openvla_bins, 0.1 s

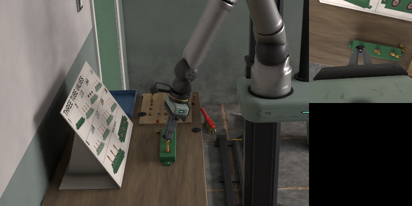R 46 101 1688, -24 91 35, -22 -40 89, 15. Base. Camera 893, -6 -90 -42

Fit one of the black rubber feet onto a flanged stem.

128 130 128 128 128 128 22 128 128 128
